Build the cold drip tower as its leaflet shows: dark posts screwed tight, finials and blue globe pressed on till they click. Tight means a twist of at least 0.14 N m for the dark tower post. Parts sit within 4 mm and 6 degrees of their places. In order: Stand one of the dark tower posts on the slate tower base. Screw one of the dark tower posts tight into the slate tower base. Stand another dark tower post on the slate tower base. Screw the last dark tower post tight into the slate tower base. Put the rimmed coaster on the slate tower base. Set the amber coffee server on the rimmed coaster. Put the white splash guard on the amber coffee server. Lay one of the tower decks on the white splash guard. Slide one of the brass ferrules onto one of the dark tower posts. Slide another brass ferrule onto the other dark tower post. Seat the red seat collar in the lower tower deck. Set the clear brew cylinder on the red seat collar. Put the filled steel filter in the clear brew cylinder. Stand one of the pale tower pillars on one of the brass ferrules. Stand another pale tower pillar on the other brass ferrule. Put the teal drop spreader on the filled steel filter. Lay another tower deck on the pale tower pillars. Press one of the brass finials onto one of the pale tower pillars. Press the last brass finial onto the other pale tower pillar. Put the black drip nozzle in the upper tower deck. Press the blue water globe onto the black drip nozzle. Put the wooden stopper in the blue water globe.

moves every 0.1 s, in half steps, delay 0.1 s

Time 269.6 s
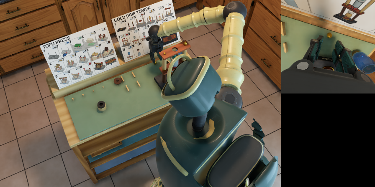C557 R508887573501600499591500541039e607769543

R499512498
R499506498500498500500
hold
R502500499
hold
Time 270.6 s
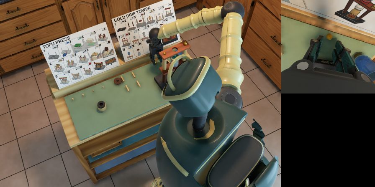C557 R508890573500600499591500542039e604766543

Re464452500
R499500498e461452499
Re463456498
Re471466497
hold
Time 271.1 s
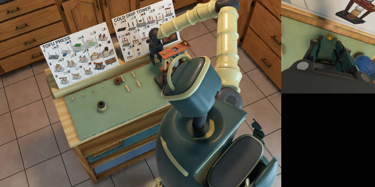C557 R508890573500600499591500542039e595755543

hold
hold
R498512501
R499524503
R499532503
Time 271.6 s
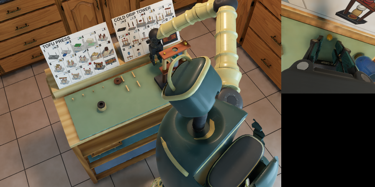C557 R508893574500600499591500542039e593756543

R500534500
R499526498
R499516498
R499508498
R500504500
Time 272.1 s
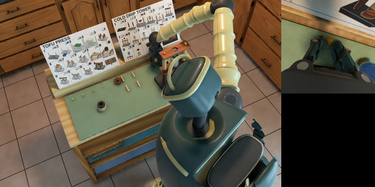C557 R508899574500600499591500542039e591759544

R500502500
hold
R499498498500500500470
R499498498
hold
